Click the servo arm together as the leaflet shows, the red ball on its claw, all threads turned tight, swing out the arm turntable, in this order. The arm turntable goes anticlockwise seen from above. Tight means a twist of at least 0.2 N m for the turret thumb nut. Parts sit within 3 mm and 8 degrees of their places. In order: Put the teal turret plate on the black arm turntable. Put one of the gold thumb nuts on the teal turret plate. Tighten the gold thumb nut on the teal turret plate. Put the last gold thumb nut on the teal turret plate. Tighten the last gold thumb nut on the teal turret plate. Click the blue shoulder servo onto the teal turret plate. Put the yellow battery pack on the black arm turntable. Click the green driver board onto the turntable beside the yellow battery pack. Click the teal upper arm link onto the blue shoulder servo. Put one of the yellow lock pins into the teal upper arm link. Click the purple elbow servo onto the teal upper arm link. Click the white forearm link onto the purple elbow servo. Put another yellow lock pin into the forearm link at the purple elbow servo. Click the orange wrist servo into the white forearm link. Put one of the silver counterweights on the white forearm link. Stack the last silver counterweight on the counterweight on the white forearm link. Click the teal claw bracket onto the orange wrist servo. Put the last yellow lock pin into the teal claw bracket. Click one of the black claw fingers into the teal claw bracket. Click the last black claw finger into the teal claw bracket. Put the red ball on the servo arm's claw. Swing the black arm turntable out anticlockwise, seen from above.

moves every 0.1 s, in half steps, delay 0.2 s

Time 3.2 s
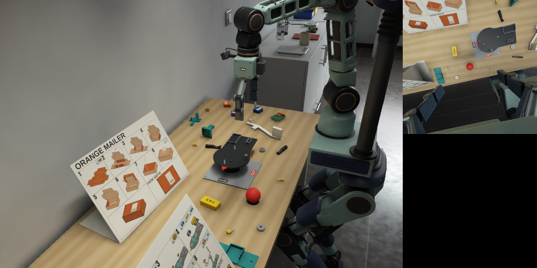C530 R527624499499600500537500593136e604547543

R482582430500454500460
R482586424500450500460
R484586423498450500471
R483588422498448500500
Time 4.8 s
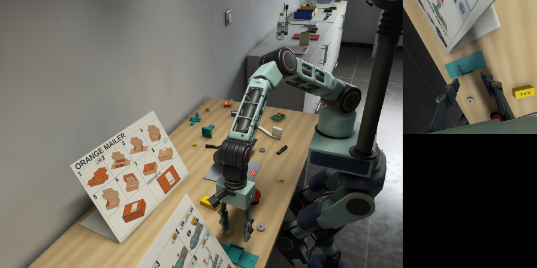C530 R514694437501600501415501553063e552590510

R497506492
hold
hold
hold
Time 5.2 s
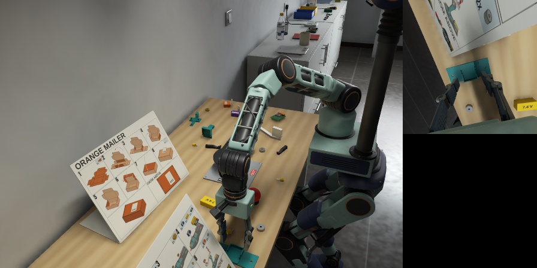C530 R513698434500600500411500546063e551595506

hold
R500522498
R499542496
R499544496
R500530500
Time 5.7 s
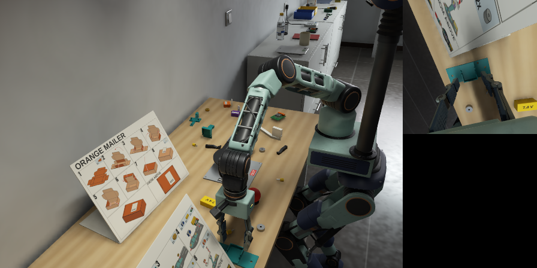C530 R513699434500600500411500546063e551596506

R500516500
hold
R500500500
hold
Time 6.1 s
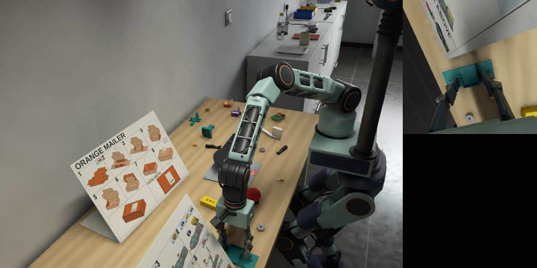C530 R513706434500600500411500546063e550600504

R500500500500500500460
R500500500500500500460
R500500500500500500460
R500500500500500500460
R500500500500500500490
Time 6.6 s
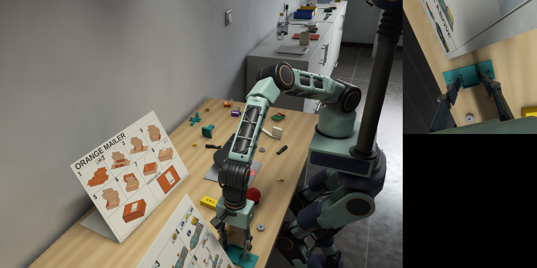C530 R513706434500600500411500546054e550600504

R500500500500500500490
R500500500500500500490
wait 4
R501476504
R500454512500496500500e501474524
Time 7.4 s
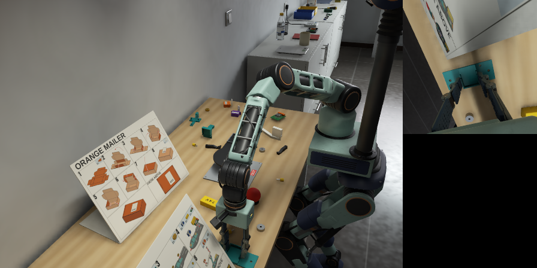C530 R513706434500600500411500546045e550600504

R501450540500484500500
R501462570500472498500
R501464597500462498500
R502460617500454498500
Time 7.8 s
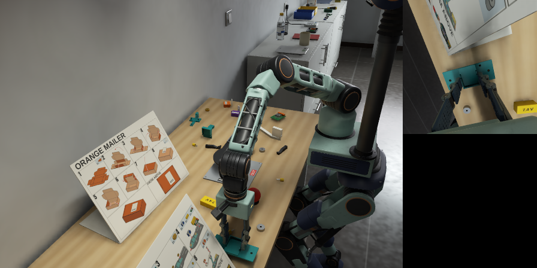C530 R513699438499600500409499541045e550594509

R502460621500452498500
R503460625502452498500
R504462623502452498500
R502464623502452498500e527460599
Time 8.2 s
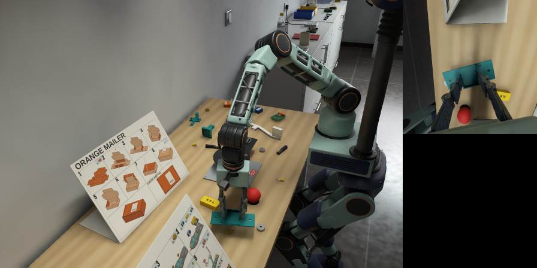C530 R513691461499600499400499509045e552580530

R503470629502450498500e531468599
R503476629502450498500e537474594
R503484629502450500500e540480589
R501490631502452500500
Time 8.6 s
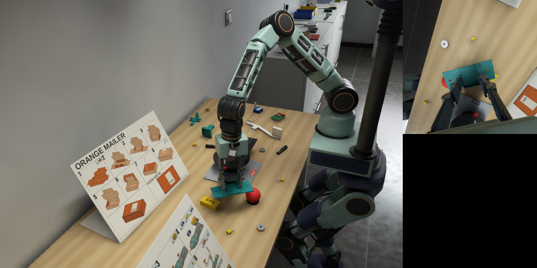C530 R514683489499600499404499473045e558570552

R501496629502452498500
R503498627500452498500
R503500625500452500500
R504502619502452500500
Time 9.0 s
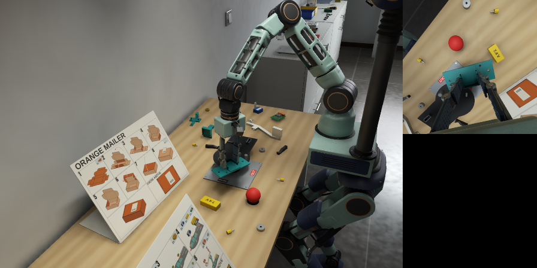C530 R514681517499600500421499439045e568566571

R503510596502458500500
R500518575502466500500
R502522542502476500500
R502522514502486500500
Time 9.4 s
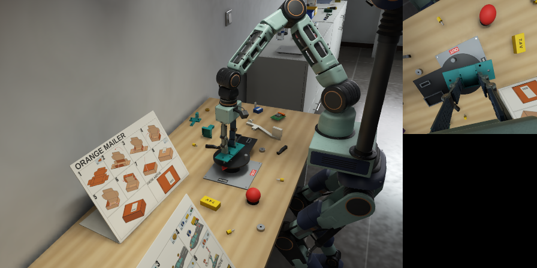C530 R515682542499600500446499416045e577567587

R500512502502494500500
R500504500500498500500
R500500500
hold
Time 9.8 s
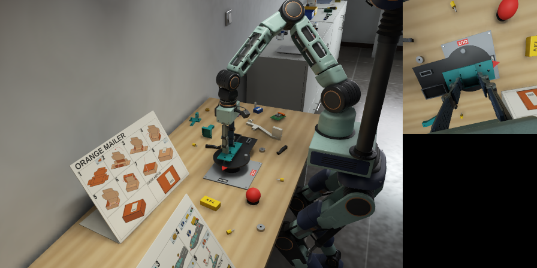C530 R515686548499600500457500410045e577570591

hold
hold
R497500496
R495500495
R497502496
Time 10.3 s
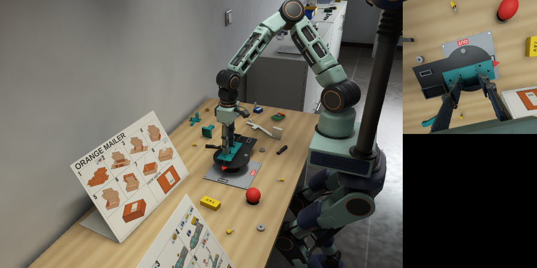C530 R515686548499600500457500410045e577570591

hold
R500504500
R500504500
R500506500
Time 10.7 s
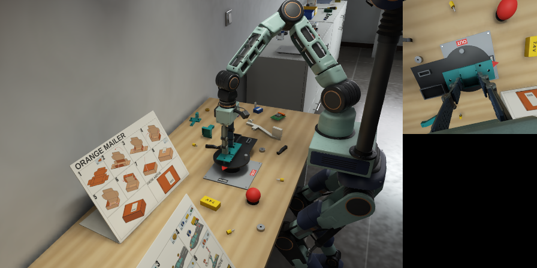C530 R515686547499600500457500410045e576570590

R500506500
R500506500
R500506500
hold
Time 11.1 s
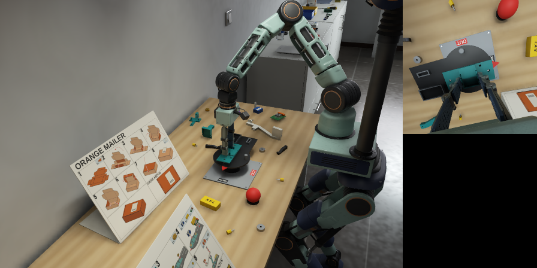C530 R515687547499600500457500410045e576571591

hold
hold
R500510500
R500520500e491510507
R500518500e491510507
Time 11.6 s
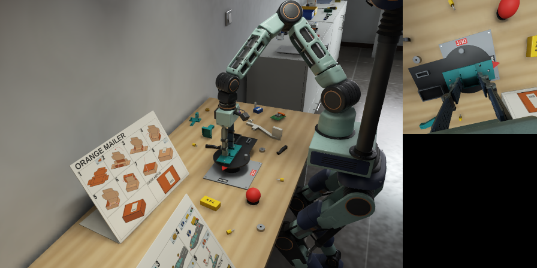C530 R515688547499600500457500410045e575571591

R500512500
hold
hold
R500504500500500500512
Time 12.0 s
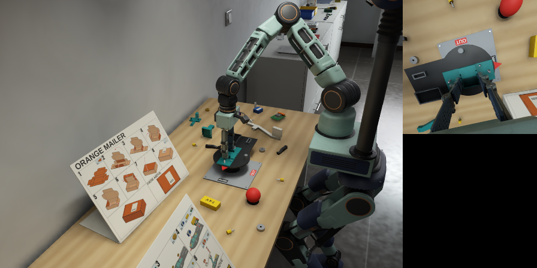C530 R515691547498600500457499410045e574573591

R500502500
R500500500
hold
hold
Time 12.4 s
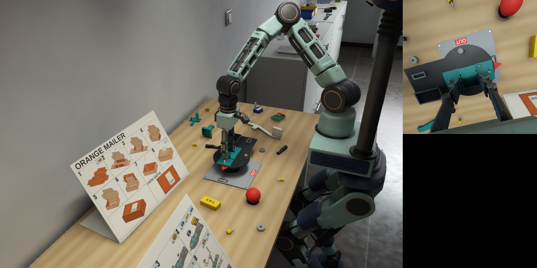C530 R515691547498600500457499410052e574573591

R500500500
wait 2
R500476502
R499456510500502500500
R495462539502508500500
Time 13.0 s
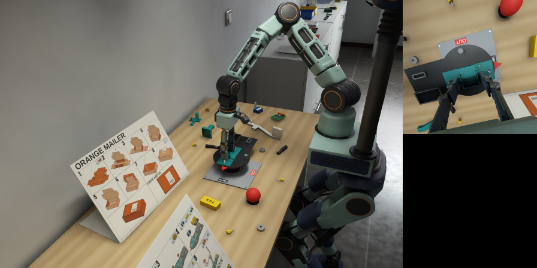C530 R515691547498600500457499410057e574572591

R489478568504514499500
R485488599506520499500
R483490617506524501483
R483490627506526503500
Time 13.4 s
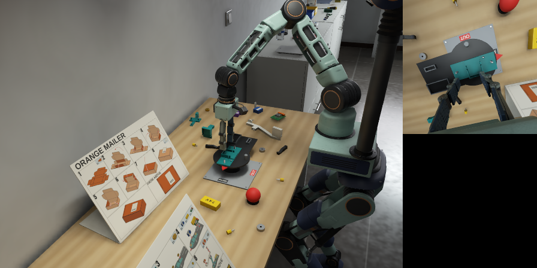C530 R514684553498600501454500411057e580569593

R481490630508528503500e522508525
R481490628508528503500e514514526
R481494628508526503500
R481498628508526503500
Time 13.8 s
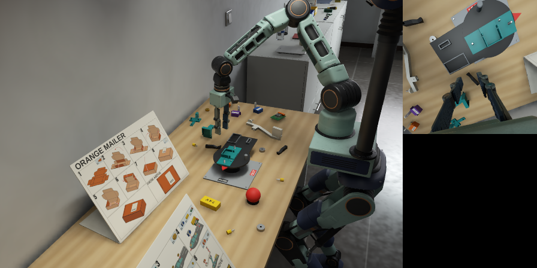C530 R509681582498600507436504423040e586570598

R481502630509528505500
R481512626509526505500
R481520626509526505500
R480528624509526505500
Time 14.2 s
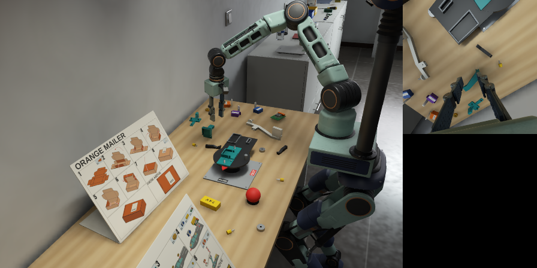C530 R505681611497599512421505438040e587574604

R480532624509526507500e482548533
R480534624511526507500e480554533
R480536622509526507500
R478536622509526509500
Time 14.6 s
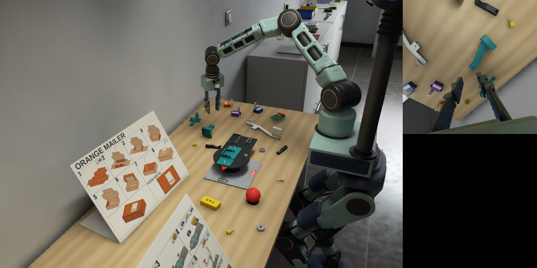C530 R502685635497599517412506454040e583584611

R479534616509524509500
R483530601509520507500
R485524583507518507500
R487516556507512505500
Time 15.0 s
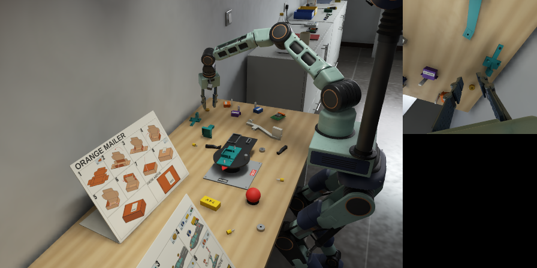C530 R497693665497597523403503474040e577598617

R490510534504506503500
R492504515
R497502504
R498500500502500502500
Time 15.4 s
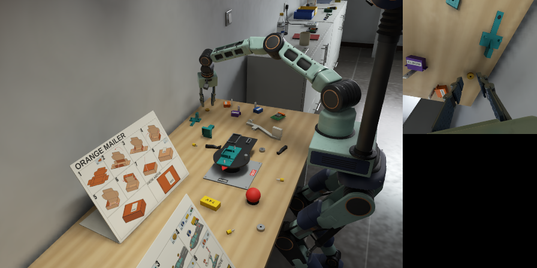C530 R495697679496596526401501484040e572608618

hold
hold
hold
R501514506
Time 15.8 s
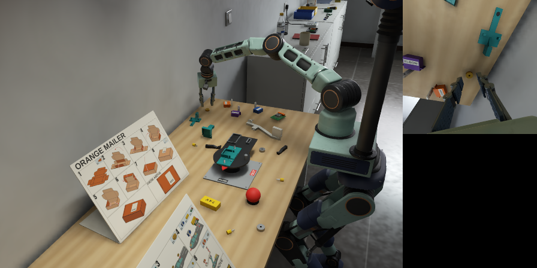C530 R495697679496596527401500484040e572609618

R502530512
R500538514
R500534512
R499524508
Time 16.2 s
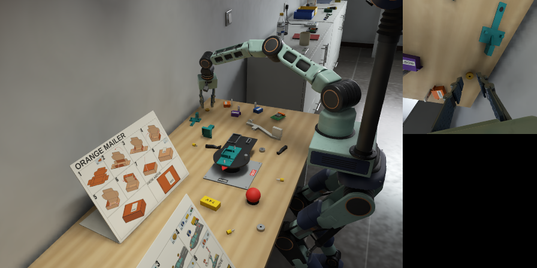C530 R495702681496596527401500484040e571611619

R499518504
hold
hold
hold
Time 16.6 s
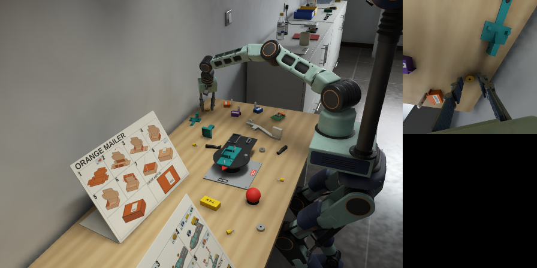C530 R495707683496596527401500484040e570616619

hold
R500500500500500500460
hold
hold
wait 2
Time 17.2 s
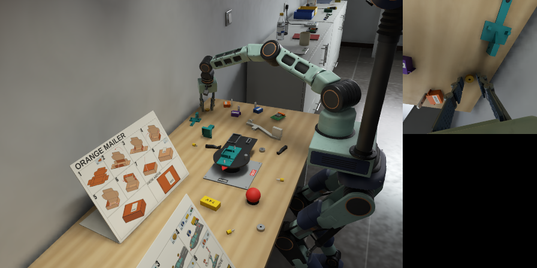C530 R495707683496596527401500484034e570616619

hold
hold
hold
R500478498
R501456490500498500500
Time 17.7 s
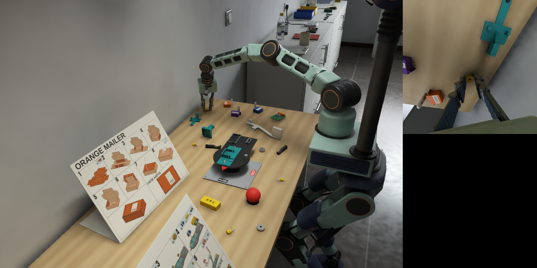C530 R495707683496596527401500484024e570616619

R505452463500494500500e522448499
R507464434498488498500e534436495
R510468408498484498500e537424489
R514466391496480499500
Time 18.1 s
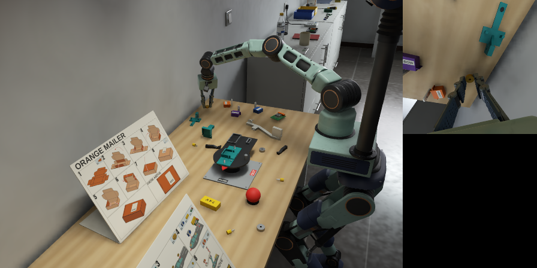C530 R495700679495596527402500482024e573609619

R515466383496478499500
R514468379496478499500
R512472379496480499500
R512476381496480499500
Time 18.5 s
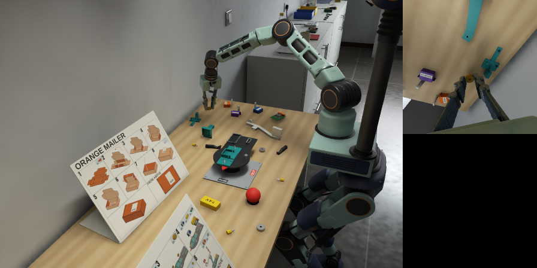C530 R497693660492596526405500470024e581591615

R512480381496478499500e520454469
R514482377496478499500e516458468
R513486375498478498500e509460464
R511490373498478498500
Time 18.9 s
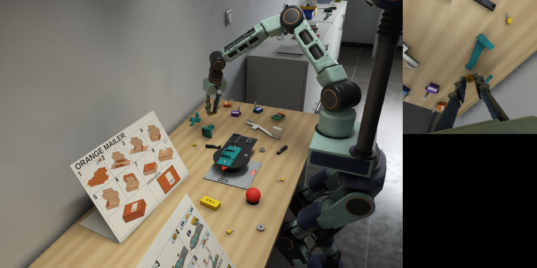C530 R501687630488597523412500453024e586577607

R510492378498478498500
R512492379498478500500
R512490375498478500500
R512490377498478500500
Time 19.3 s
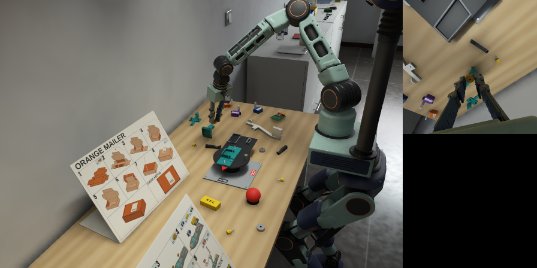C530 R504685603485597520421500439024e587569598

R512492377498478500500
R514492379500478500500e491486463
R514490377500478500500
R512490377500478500500
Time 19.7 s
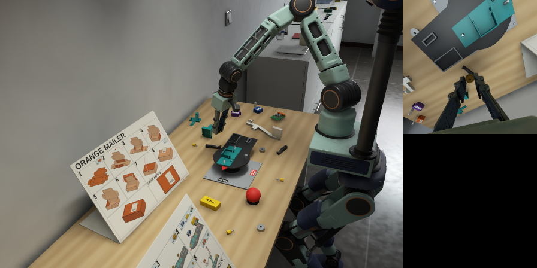C530 R507683576481597517432499427024e586563587

R512494379500478500500
R511498388500478502500
R511506404498480502500
R508514426498484500500
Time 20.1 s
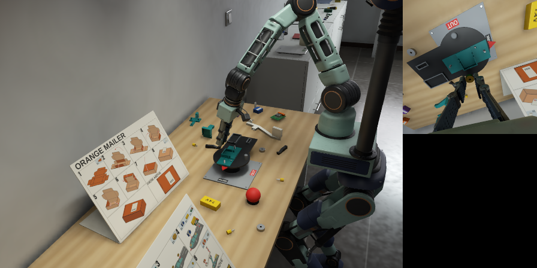C530 R510681549478596515445500416024e583560578

R503520459500488500500
R500520486
R502512498498498500500
hold
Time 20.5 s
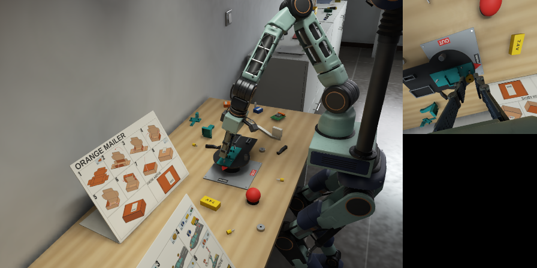C530 R511684533475596513456500410024e577561572

R500500500
hold
hold
hold
R500506500
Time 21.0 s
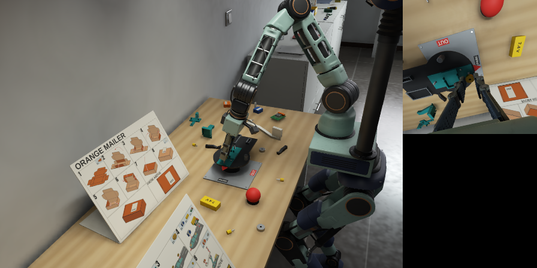C530 R512685533475596511457499410024e576561572

R498512500502500500500
R498510500
R500506500
R500504500
R500508500
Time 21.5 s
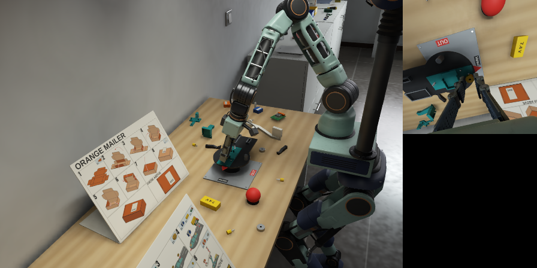C530 R511687533475596512457500410024e575562572

R500510500
R500512500
R500514500
hold
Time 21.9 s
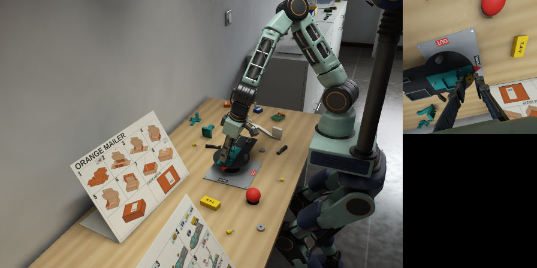C530 R511687533475596513457500410024e574562572

hold
hold
R500504500
R500508500
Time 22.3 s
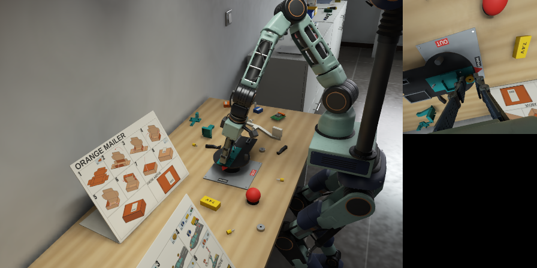C530 R511689533476596513457501410024e573563572

hold
hold
R498506498500500500510
R498506498500500500508
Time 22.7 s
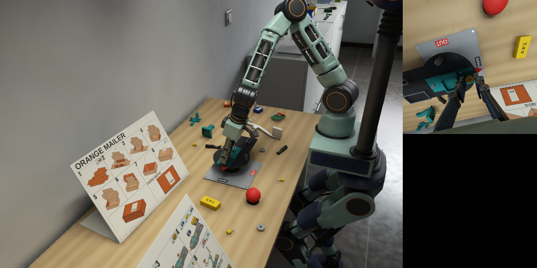C530 R512690533475596512457500410024e573563572

hold
hold
R502498502500500498500
R500490500494500489500e498512529
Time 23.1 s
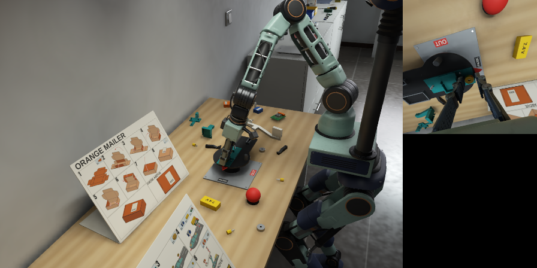C530 R511690533475596512457500410032e572564572

R500484500489500479500e490524548
R498484502486500472500
R496490503486500470500
R494498503489500477500
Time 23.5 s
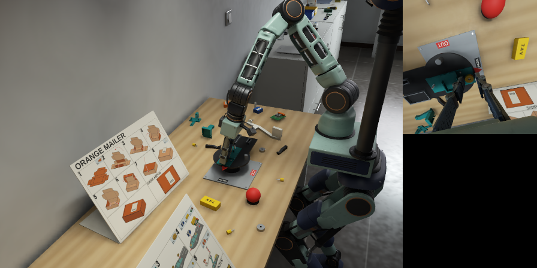C530 R511688533482598509457500410032e572566577

R494504501492500487500
hold
hold
hold
